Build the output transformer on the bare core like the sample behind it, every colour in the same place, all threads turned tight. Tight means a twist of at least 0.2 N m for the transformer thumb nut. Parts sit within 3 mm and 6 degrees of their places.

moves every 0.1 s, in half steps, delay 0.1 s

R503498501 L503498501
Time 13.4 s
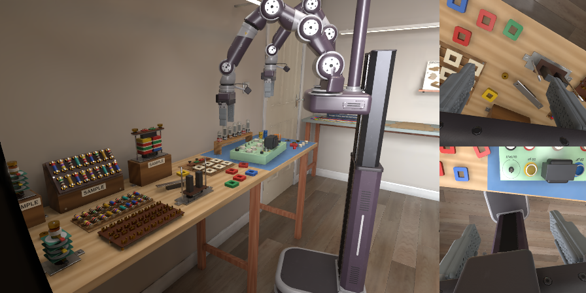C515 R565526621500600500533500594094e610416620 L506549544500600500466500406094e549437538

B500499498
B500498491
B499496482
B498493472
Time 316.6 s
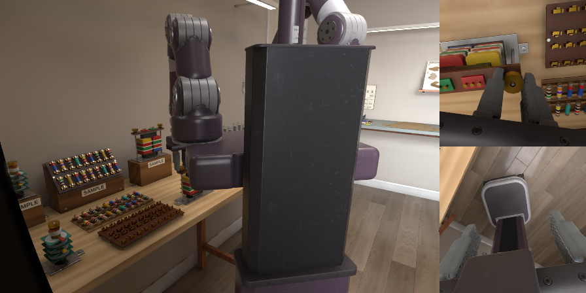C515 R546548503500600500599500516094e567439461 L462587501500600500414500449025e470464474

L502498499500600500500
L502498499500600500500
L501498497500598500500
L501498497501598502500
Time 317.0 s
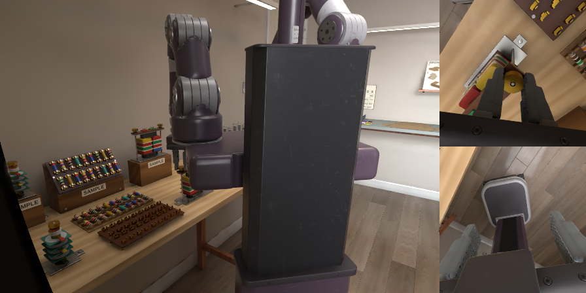C515 R546548503500600500599500516094e567439461 L462587501500600500401500511025e470464474

L501498497501600502500
L501500497500600500500
L501500497500598500500
Re500498500 L499500498500600500500e501504493
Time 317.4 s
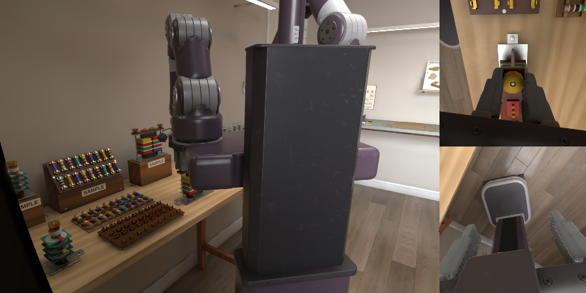C515 R546548503500600500599500516094e567439461 L462587501500600500441500580027e470464474

L499498498500594500500
L500498500501558502500
L502498499501522502500
hold
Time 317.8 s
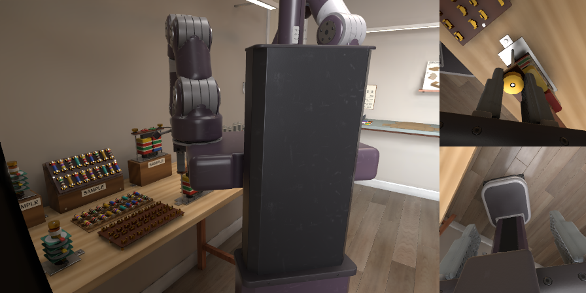C515 R546548503500600500599500516094e567439461 L462587501500600500489500599026e470465474

hold
L502498499502502499524
hold
hold
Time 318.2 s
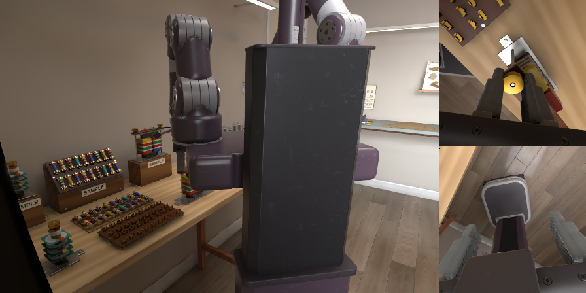C515 R546548503500600500599500516094e567439461 L462587501500600500491500600040e470465473

L501500497500500500500
L501490497
L501474497
L502454495500498500500
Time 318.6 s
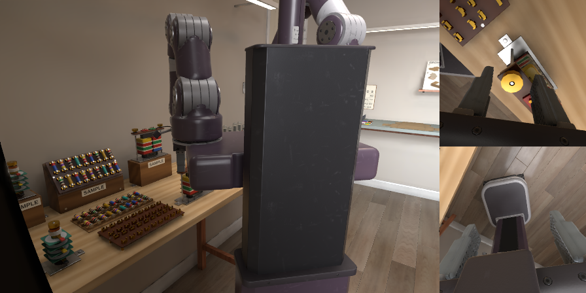C515 R546548503500600500599500516094e567439461 L462585501500600500491500600050e470464473

L503432492500496500500
L505424482500490500500
L509430469500482500500
L513442458497472499540
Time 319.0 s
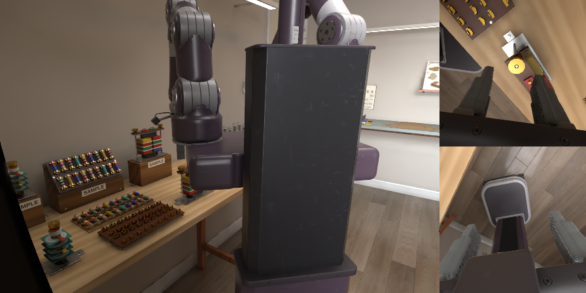C515 R546548503500600500599500516094e567439461 L463571498500600501485499599050e473455465

L515458450497466499540
L515468445500464500539
L517470445500466500500
L516472447499468498500e511474454
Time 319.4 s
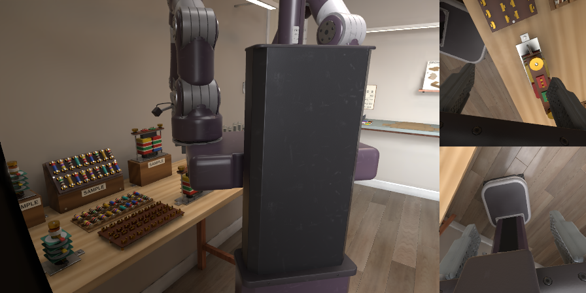C515 R546548503500600500599500516094e567439461 L466562488500600501461499592094e476446452

Re503502496 L514476453499470498500e508472467
L511482463497476499500e505480475
L508488476497484499500e505490482
Re499500503 L505492487500492500500e501490493
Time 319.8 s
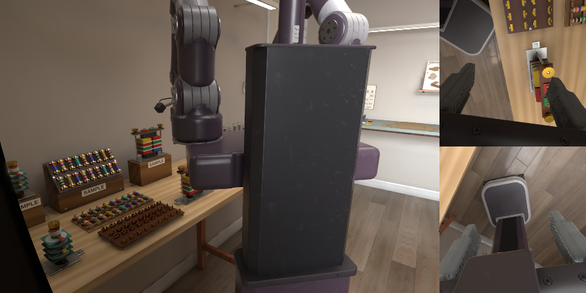C515 R546548502500600500599500516094e567440461 L469557479500600501443500582094e479441444

L501496493500496500500
hold
hold
hold
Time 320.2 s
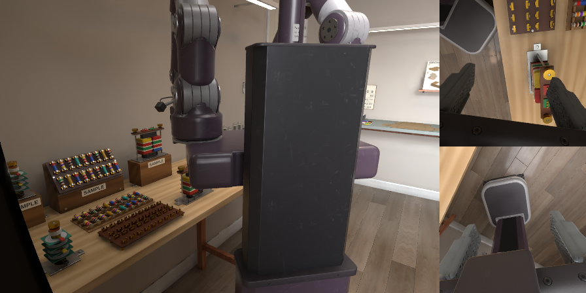C515 R546548503500600500599500516094e567439461 L469557478500600501441500581094e479439442

hold
hold
hold
hold
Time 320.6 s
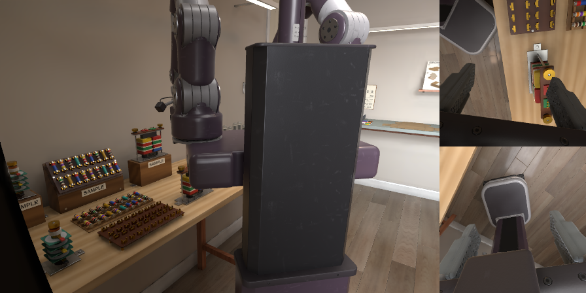C515 R546548503500600500599500516094e567439461 L469557478500600501441500581094e479439442

hold
hold
hold
hold
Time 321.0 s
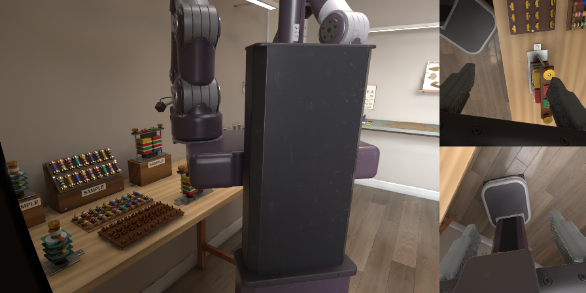C515 R546548503500600500599500516094e567439461 L469557478500600501441500581094e479439442

done
